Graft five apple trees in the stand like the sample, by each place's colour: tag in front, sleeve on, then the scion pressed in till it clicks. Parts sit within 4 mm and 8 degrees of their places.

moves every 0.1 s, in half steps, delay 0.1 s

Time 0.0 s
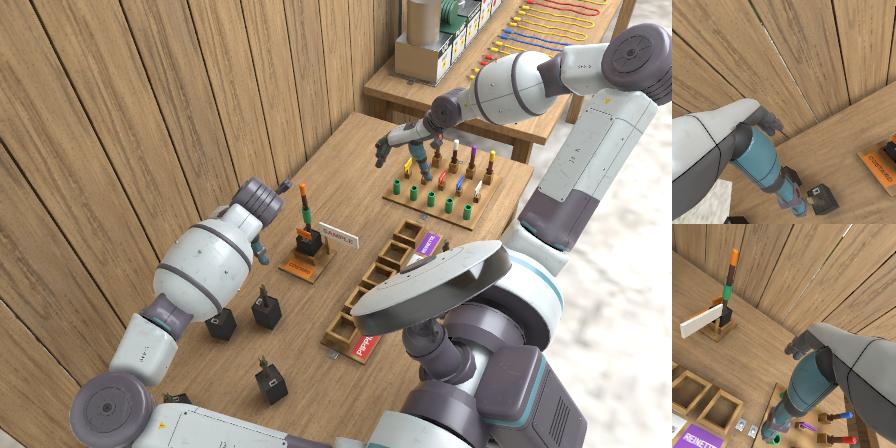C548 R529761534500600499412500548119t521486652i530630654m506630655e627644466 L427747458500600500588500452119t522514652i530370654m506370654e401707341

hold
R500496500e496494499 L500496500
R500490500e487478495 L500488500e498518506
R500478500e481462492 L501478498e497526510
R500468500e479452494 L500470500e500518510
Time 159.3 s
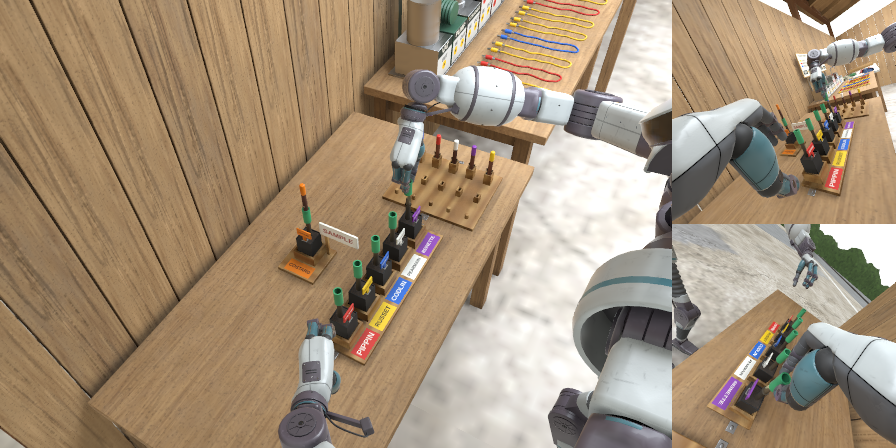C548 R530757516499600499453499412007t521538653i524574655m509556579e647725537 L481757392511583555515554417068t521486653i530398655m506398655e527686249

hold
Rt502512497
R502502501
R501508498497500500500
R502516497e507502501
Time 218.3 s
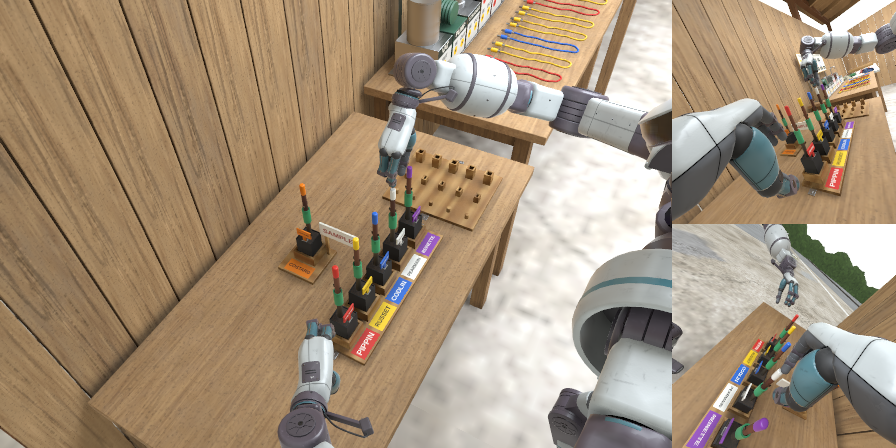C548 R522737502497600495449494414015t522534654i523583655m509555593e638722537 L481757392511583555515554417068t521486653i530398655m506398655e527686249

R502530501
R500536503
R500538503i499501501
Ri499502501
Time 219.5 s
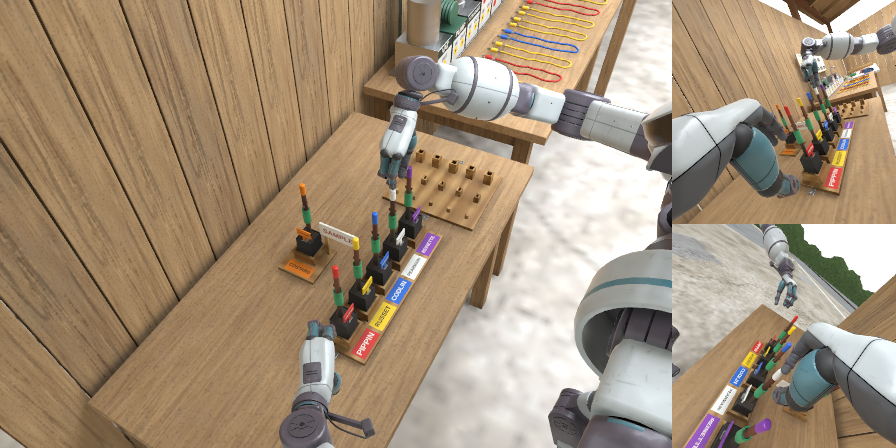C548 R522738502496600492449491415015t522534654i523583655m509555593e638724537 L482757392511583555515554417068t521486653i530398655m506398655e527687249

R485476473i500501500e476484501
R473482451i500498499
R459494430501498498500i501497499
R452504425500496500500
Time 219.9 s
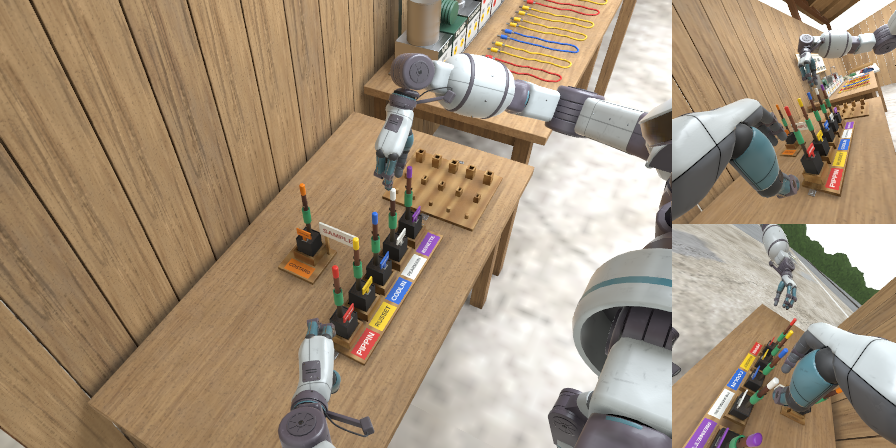C548 R519734497497600494449493414016t522534654i522585656m509555593e633722537 L481756392511583555515554417068t521486653i530398655m506398655e527686249

R458512437
R473520456500498500500
R489524479
R498522493
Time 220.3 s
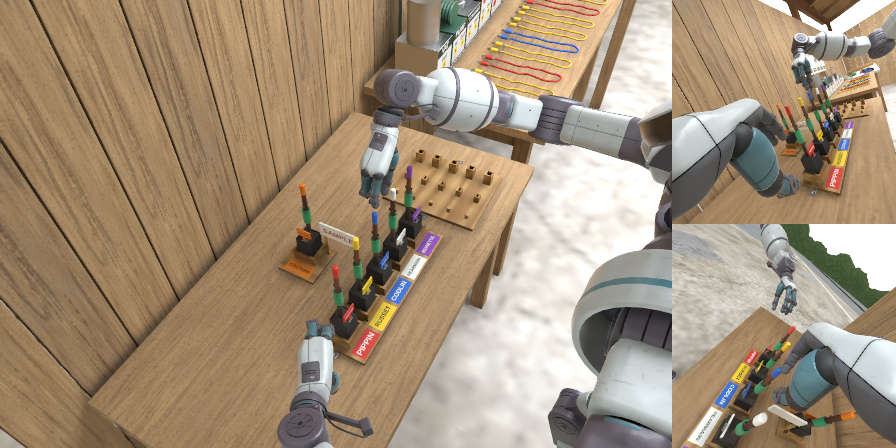C548 R510736483498600495451494413015t522534654i523583655m509555593e622725532 L481757392511583555515554417068t521486653i530398655m506398655e527686249

R502524501
R502530501
R500536503i499501500
R499538504
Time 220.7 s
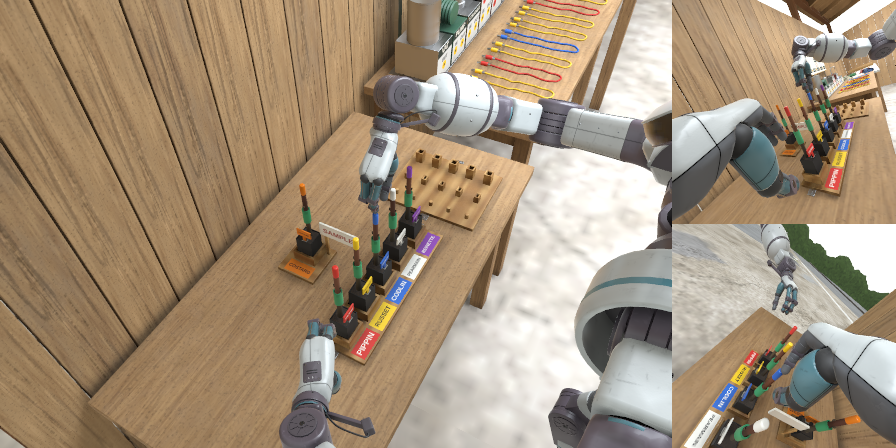C548 R510738482496600494451493413014t522534654i523581654m509555593e623726531 L482756392511583555515554417068t521486653i530398655m506398655e527686249

R499538504
hold
Ri499503502
Ri499504502
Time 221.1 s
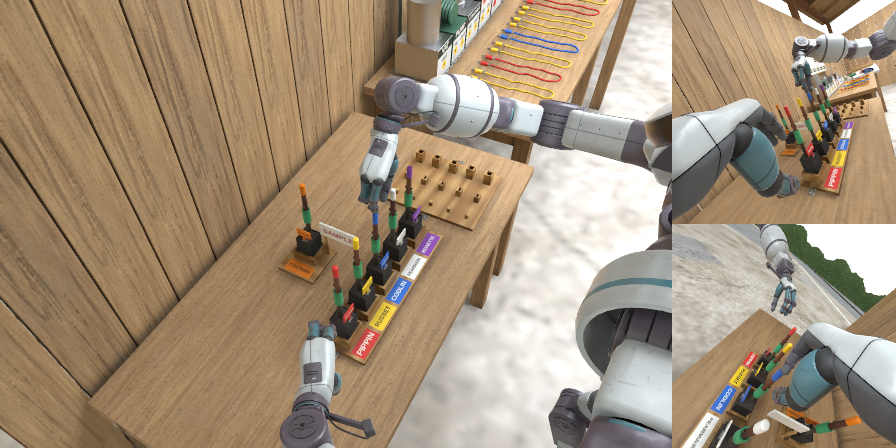C548 R510738482495600492451491413014t522533654i523580653m509555593e623727531 L482757391511583555515554417068t521486653i530398655m506398655e527687249

R499530504
R499520504i499505502
R499508504
R500494503i499504502
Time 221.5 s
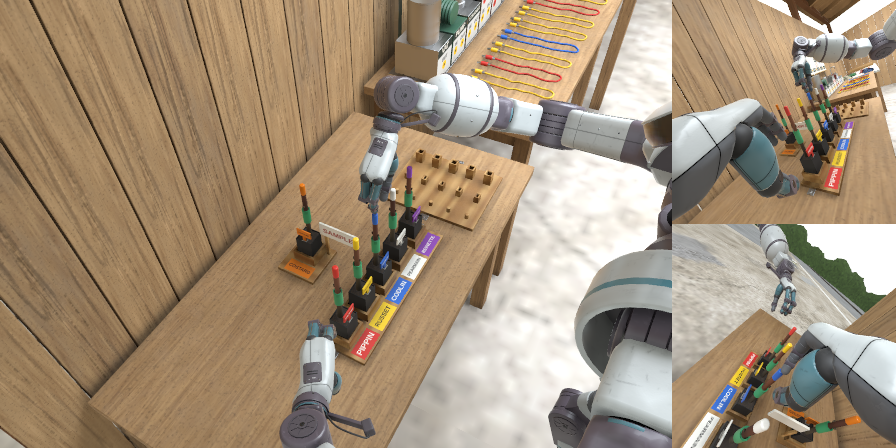C548 R510738482496600492451491413014t522534654i523582655m509555593e623726531 L482757392511583555515554417068t521486653i530398655m506398655e527687249

R495484493i499503501
R485478473
R473482451i501498499
R459494430500502500500i501497499e449498478
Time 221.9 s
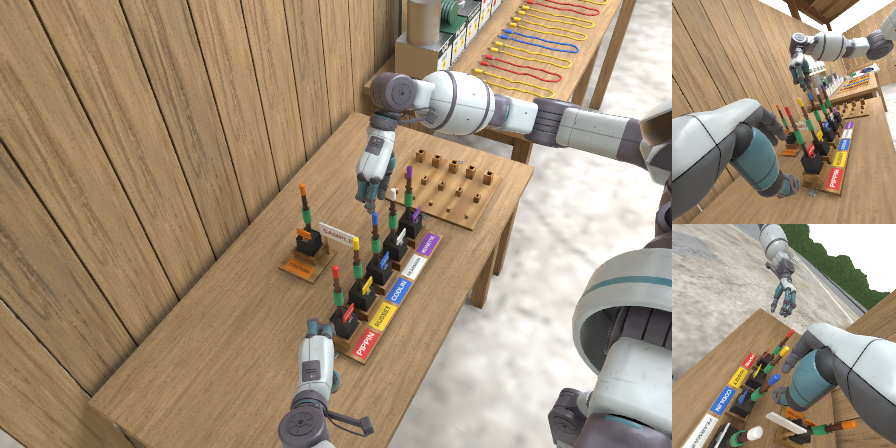C548 R508734479497600494451494413016t522534654i522585656m509555593e620725531 L481756392511583555515554417068t521486653i530398655m506398655e527686249

R454504426e449502475
R463514438
R476520456
R490522477
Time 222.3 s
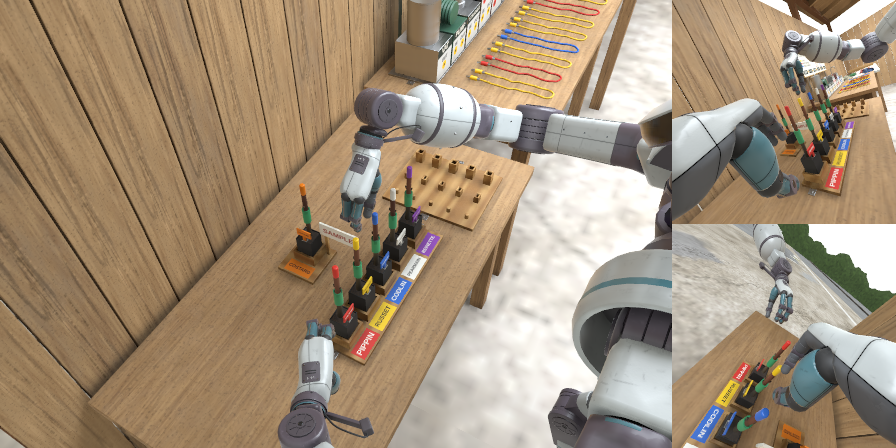C548 R499735465497600494450494414015t522534654i523583655m509555593e609725526 L481757392511583555515554417068t521486653i530398655m506398655e527686249

R499522494
R502526501
R502532501
R499536502
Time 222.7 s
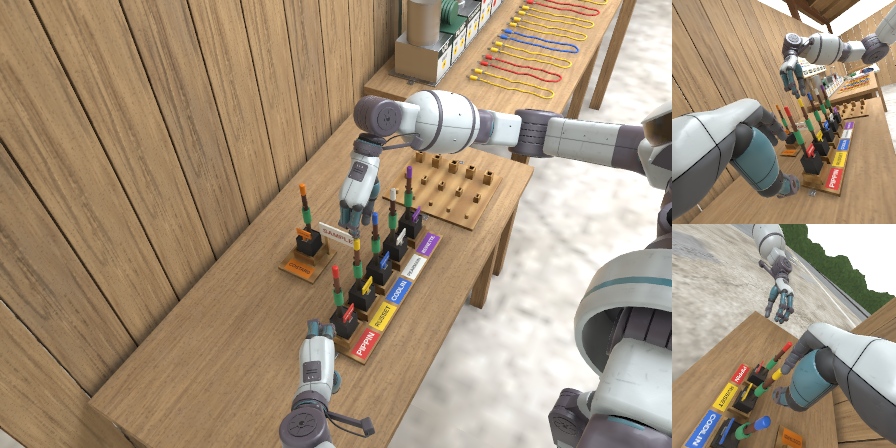C548 R498738463496600493450492414014t522534654i523582655m509555593e608727524 L482756392511583555515554417068t521486653i530398655m506398655e527686249

R499540502
Ri499502501
Ri499503501
Ri499504501
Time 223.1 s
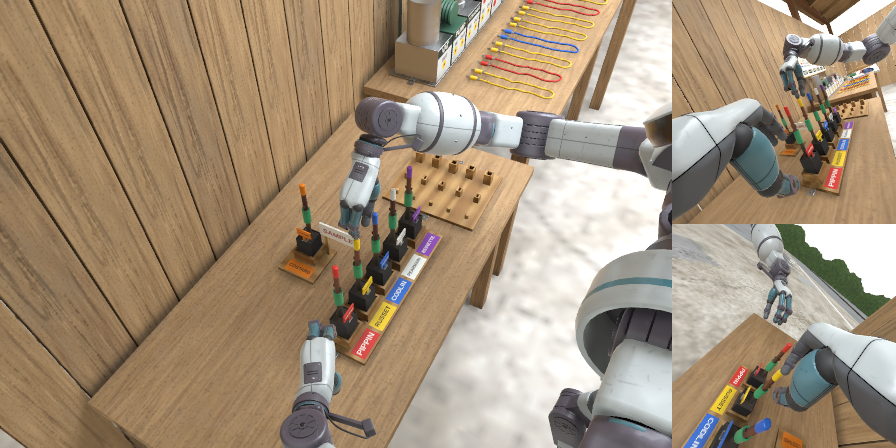C548 R498738462495600491450490414013t522533654i523580654m509555593e609728524 L482757391511583555515554417068t521486653i530398655m506398655e527687249

R499538504
R499532504i499505502
R499520504
R499508504i499505502
R499494502
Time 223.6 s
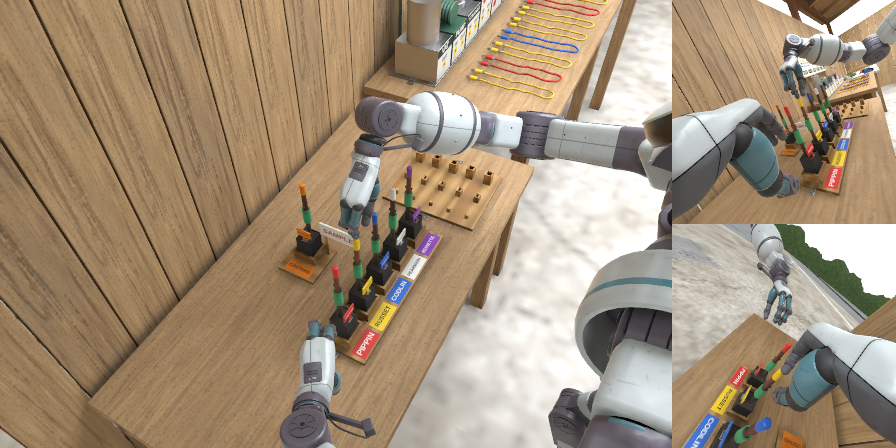C548 R498738463496600492450491414015t522534654i523583655m509555593e609728524 L482757392511583555515554417068t521486653i530398655m506398655e527686249

R495484491
R484478472i500501500
R473482451i501498499
R461494429
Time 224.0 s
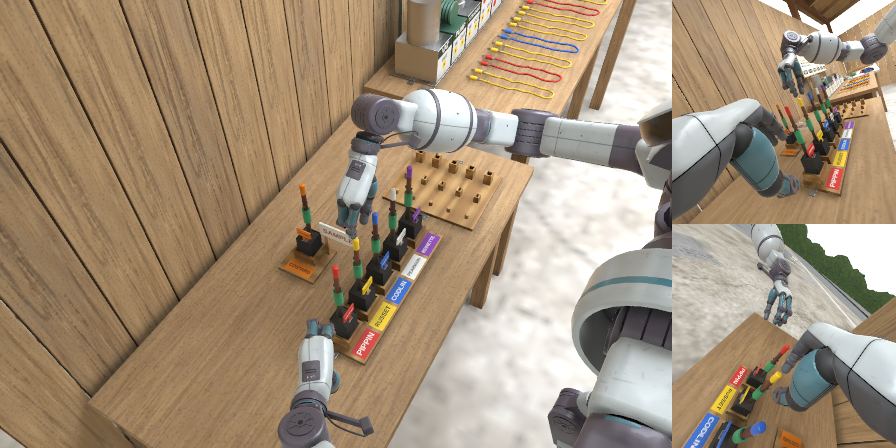C548 R497735461497600494450493414016t522534654i522585656m509555593e605726524 L481756392511583555515554417068t521486653i530398655m506398655e527686249

R455504424i500498499
R461514436
R475520457500500503500
R489522479
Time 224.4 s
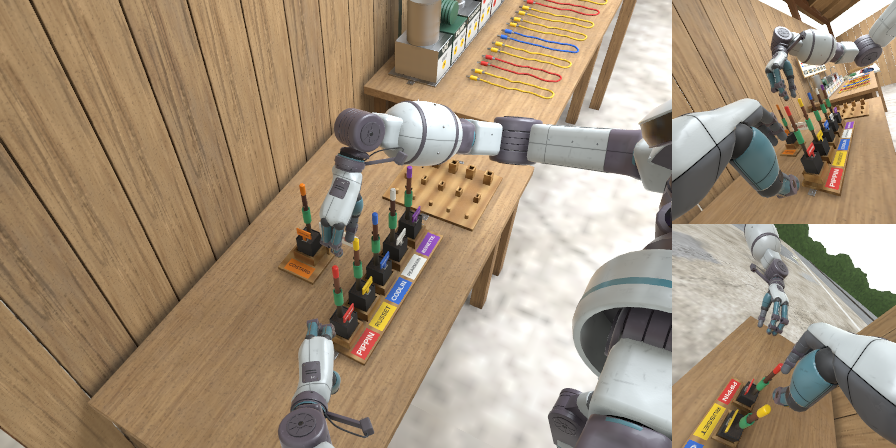C548 R488735445497600494450494414015t522534654i523583655m509555593e593726515 L481757392511583555515554417068t521486653i530398655m506398655e527686249

R499522494
R502524501
R502530501
R499536502
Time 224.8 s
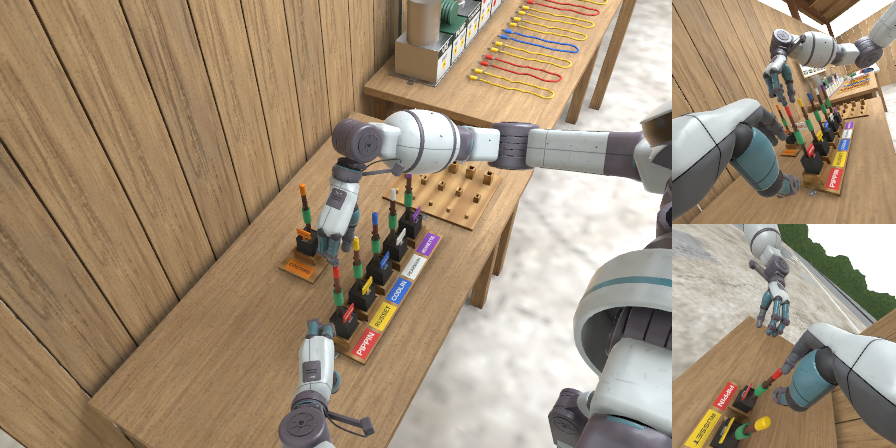C548 R487738443495600494450493414014t522534654i523582654m509555593e593728514 L482756392511583555515554417068t521486653i530398655m506398655e527686249

R499538502i500501501
R500538503
Ri500503502
Ri499504502
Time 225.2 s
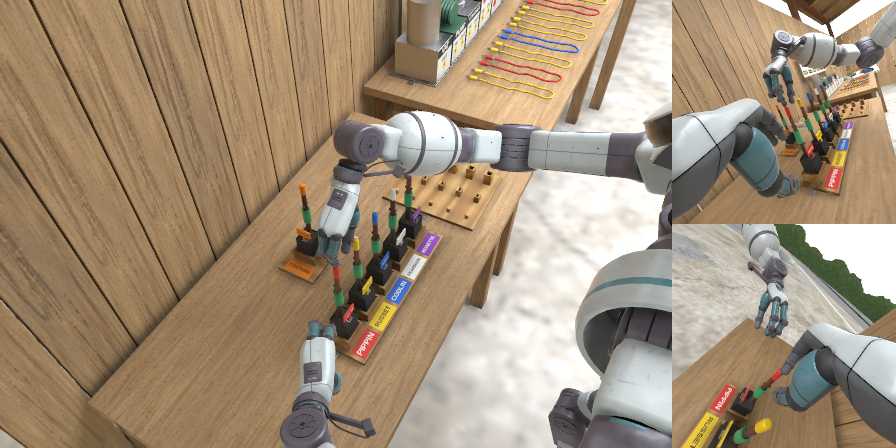C548 R487738443494599492450490414013t522533654i523580653m509555593e594729514 L482757391511583555515554417068t521486653i530398655m506398655e527687249

hold
R499532504i499505503
R499518504e496490505
R499504502
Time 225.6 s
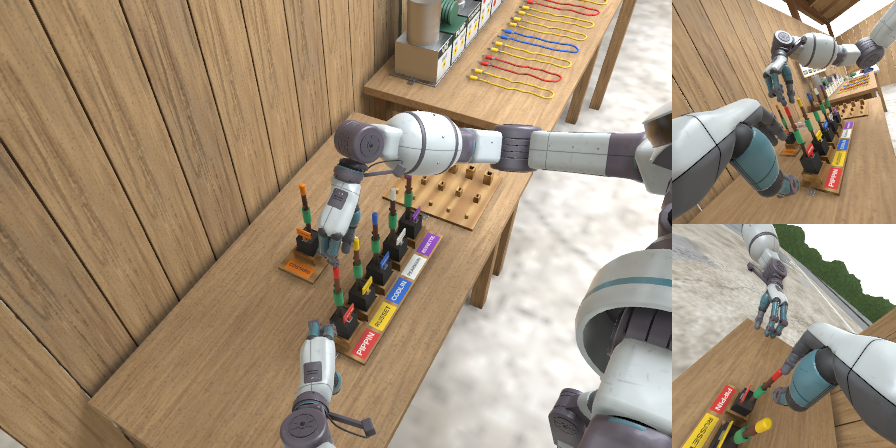C548 R487738443494599491450490414014t522534654i523581654m509555593e594729514 L482757392511583555515554417068t521486653i530398655m506398655e527686249

R497488500
R498480499i500502500
R500482500i500499499
Ri501498498
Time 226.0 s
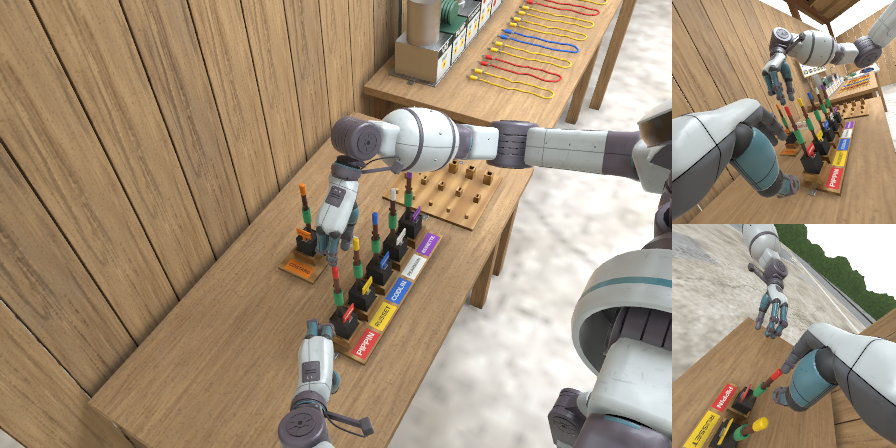C548 R486735443496600494450493414016t522534654i522585656m509555593e592725515 L481757392511583555515554417068t521486653i530398655m506398655e527686249

hold
Ri500499499
hold
hold
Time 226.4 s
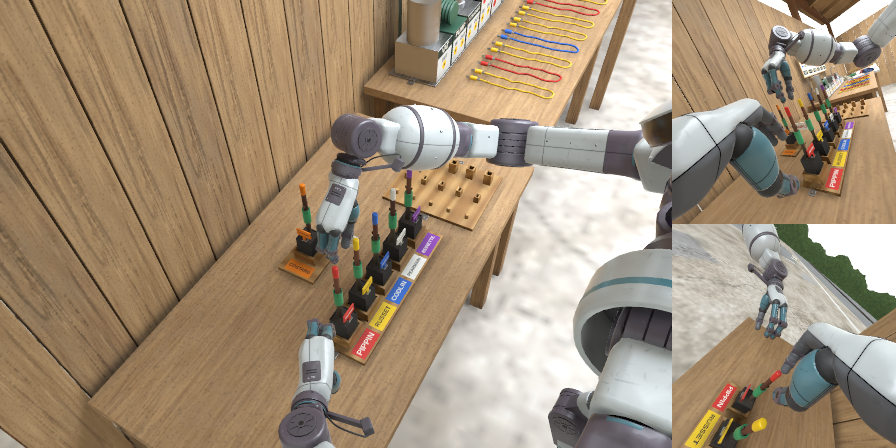C548 R487734443496600494450493414015t522534654i523583655m509555593e592725515 L481756392511583555515554417068t521486653i530398655m506398655e527686249

R500504500
hold
hold
hold
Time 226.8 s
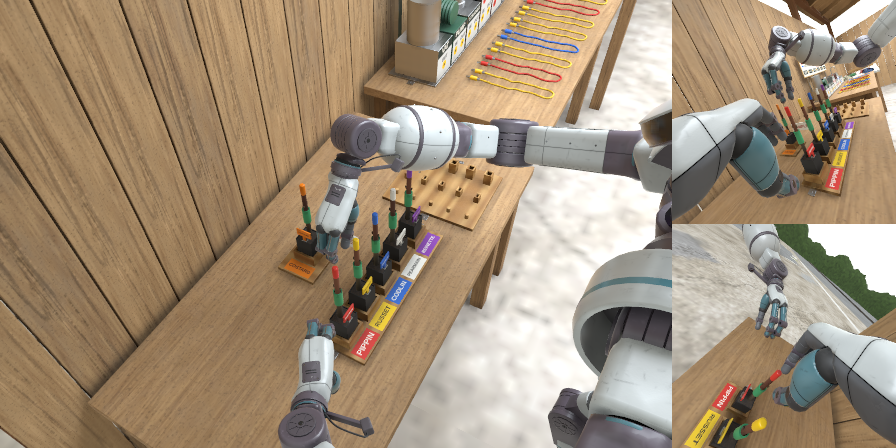C548 R487735443496600494450493414015t522534654i523583655m509555593e592725515 L481757392511583555515554417068t521486653i530398655m506398655e527686249

hold
hold
hold
hold
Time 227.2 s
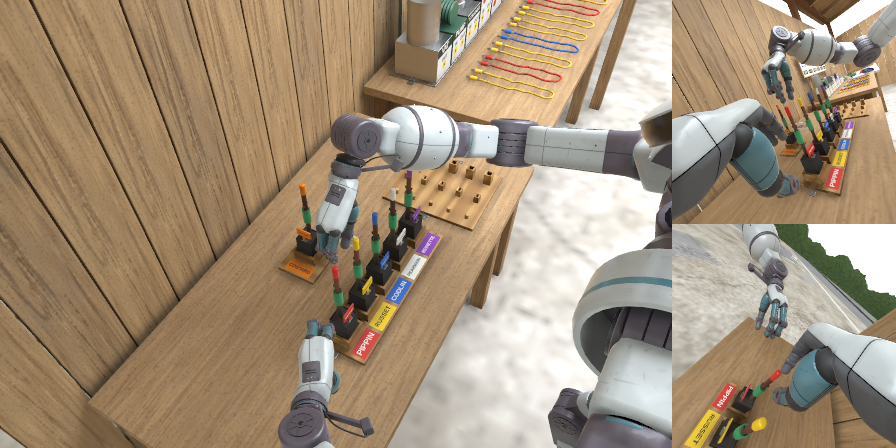C548 R487735443496600494450493414015t522534654i523583655m509555593e592725515 L481757392511583555515554417068t521486653i530398655m506398655e527686249

R504492501t500499499i500501500 Lt500501500i500499500m500499500
R509480502t500495500i500505500 Lt500505500i500495500m500495500
R529468505t500492500i499508500 Lt500508500i500492500m500492500
R549464508t500489500i499510500 Lt500511500i500489500m500490500
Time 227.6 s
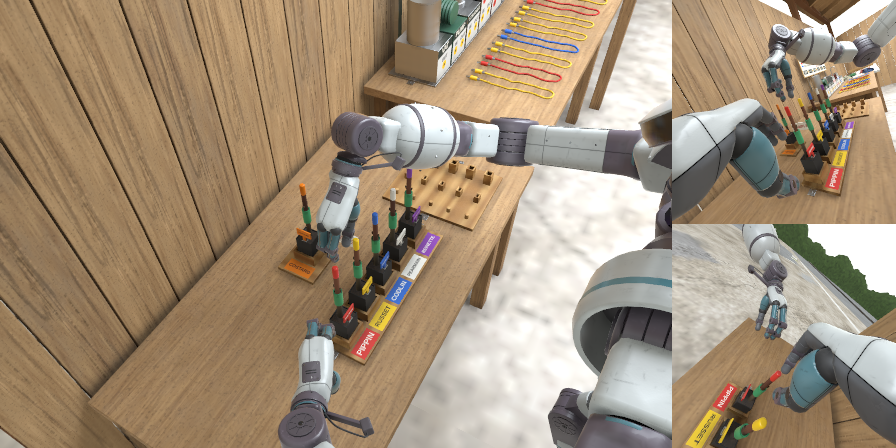C548 R488732444496600494450493414018t522531653i523585655m509555593e594724517 L481757392511583555515554417072t521489653i530395655m506395655e527686249

R567468512t500488500i499511500 Lt500510500i500490500m500490500
R579474513t500488500i499511500
R581480513t500488500i499511500
R580484514t500488500i500511500
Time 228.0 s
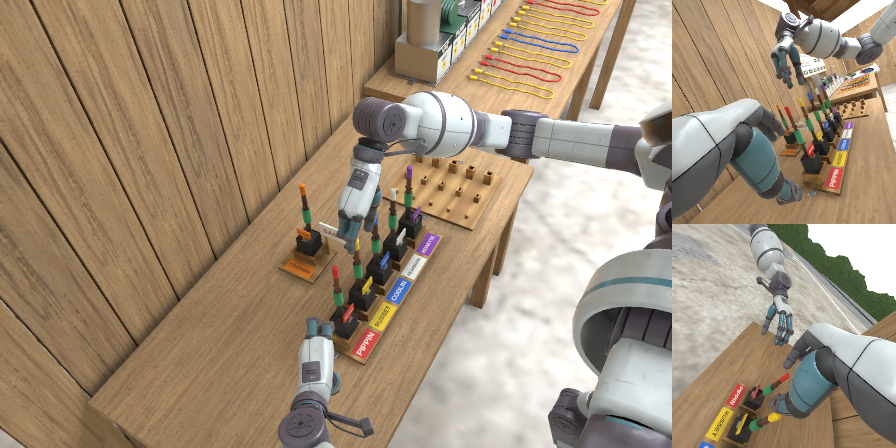C548 R501726446495600495450493414036t521519653i522597655m509555593e601724522 L481757392511582555515554417093t521499653i530385655m506385655e527686249

R580486514t500488500i500512500
R580484514t500489500i500512500
R579486513t500491500i500509500
R573488511
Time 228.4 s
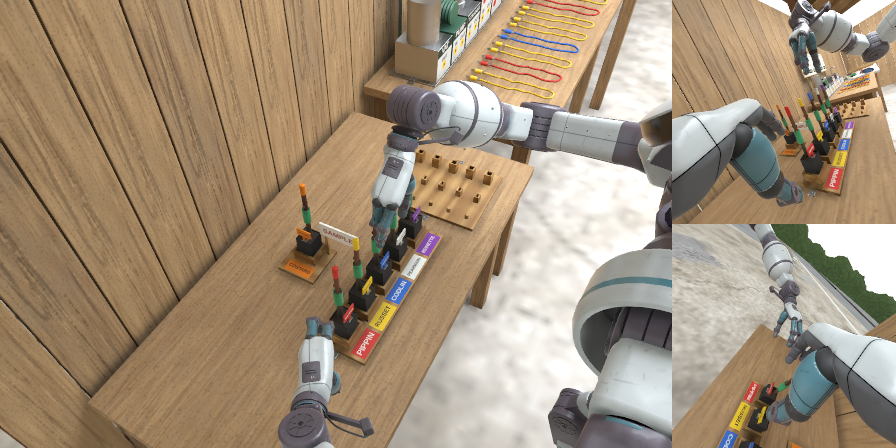C548 R518722449495600495450493414058t521505654i521611655m509555593e613724528 L481757392511582555515554417095t521500653i530384655m506384655e527686249

R554490509
R533494506
R514498501
hold
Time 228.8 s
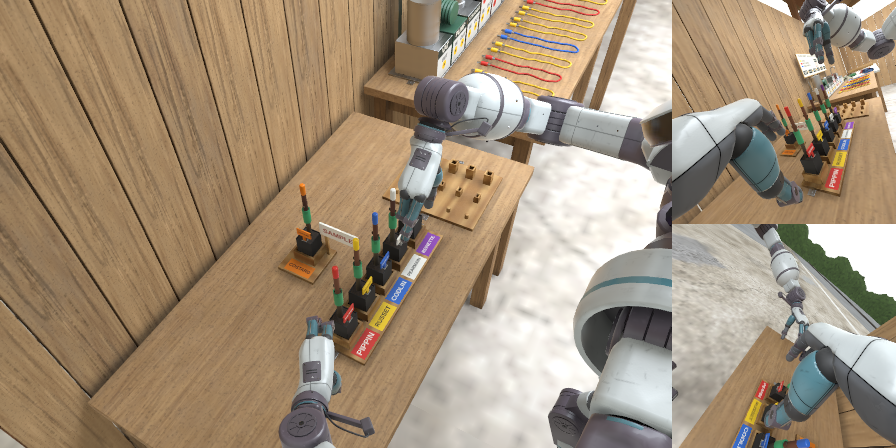C548 R530720451495600494450493414066t521499653i521616655m509555593e623724532 L482757392511583555515554417095t521500653i530384655m506384655e527686249

hold
hold
hold
hold
R500500500
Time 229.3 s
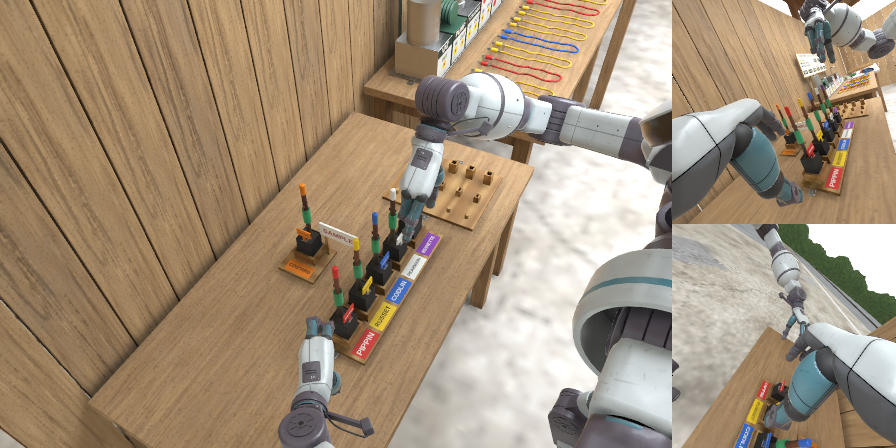C548 R531720451496600494450493414066t521499653i521616655m509555593e623724532 L481757392511583555515554417095t521500653i530384655m506384655e527686249

R500498500
hold
hold
hold
hold
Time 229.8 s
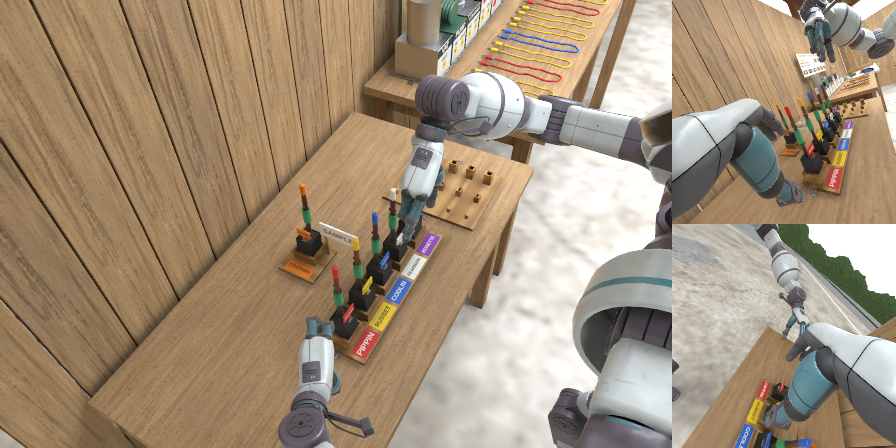C548 R530719451496600494450493414066t521499653i521616655m509555593e623724532 L481757392511583555515554417095t521500653i530384655m506384655e527686249

hold
hold
hold
hold
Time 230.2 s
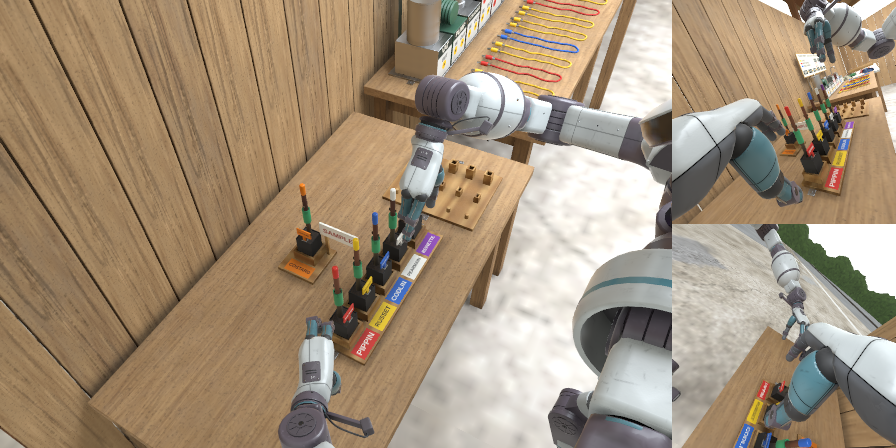C548 R530719451496600494450493414066t521499653i521616655m509555593e623724532 L481757392511583555515554417095t521500653i530384655m506384655e527686249

hold
hold
hold
hold
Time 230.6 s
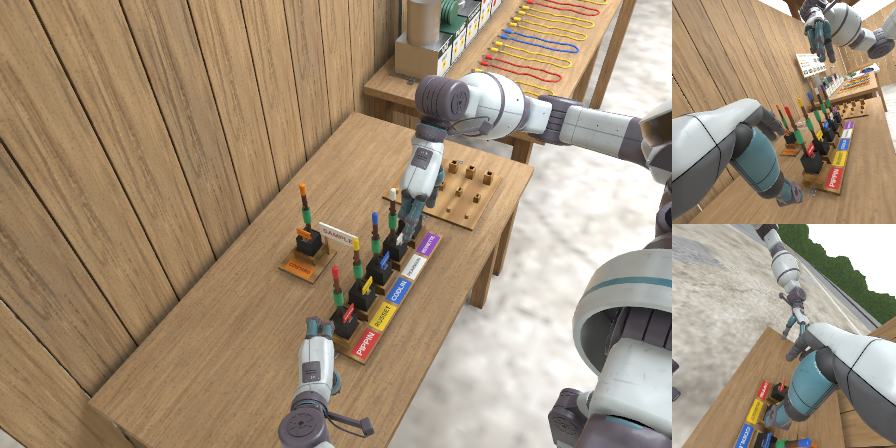C548 R530719451496600494450493414066t521499653i521616655m509555593e623724532 L481757392511583555515554417095t521500653i530384655m506384655e527686249

done
